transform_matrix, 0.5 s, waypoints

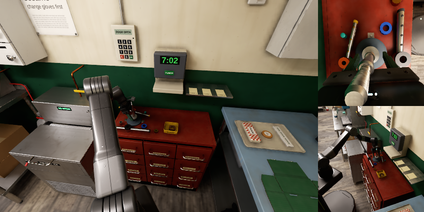R 675 -267 55, -21 -31 -93, -83 56 0, 70. Base. Camera -93 -45 756, 68 -40 -62, -51 -86 0
matrix: -0.518 -0.828 -0.213 0.675 -0.768 0.561 -0.309 -0.267 0.376 0.004 -0.927 0.055; gripper: 0.070
base: 0.000 0.000 0.000

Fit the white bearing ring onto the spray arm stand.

matrix: -0.521 -0.828 -0.207 0.675 -0.767 0.561 -0.312 -0.267 0.374 -0.004 -0.927 0.073; gripper: 0.030
